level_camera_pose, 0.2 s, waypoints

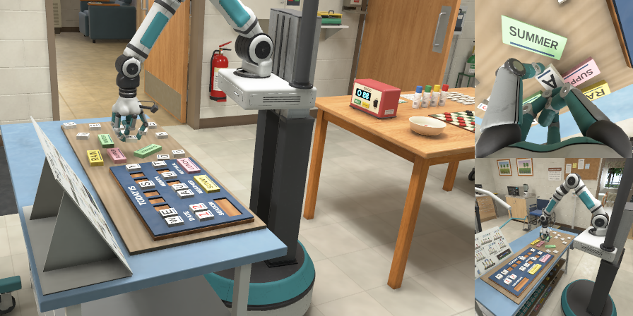R -346 606 1654, -3 100 2, -91 -2 -41, 35, tips 0 -38 148, -20 7 93, 11 15 146, -11 15 147, 13 4 122. Base. Camera 684, 3 37 93, 100 -7 0
R414651664497600502409498459035t500500500i500500500m500500500r500500500l500500500 B500500500

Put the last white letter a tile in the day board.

R419651647495600502410496457021t500505497m498498500r501500500l501501499
